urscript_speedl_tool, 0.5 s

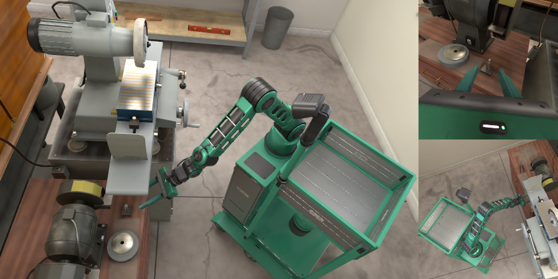R -155 1197 548, -77 55 -31, -37 0 93, 61. Camera 1282, 10 80 60, 99 -12 0

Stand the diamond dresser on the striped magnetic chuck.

speedl(in_tool([0.002, 0.002, 0.116, 0.00, 0.00, 0.00]), a=5)
rq_move(178)
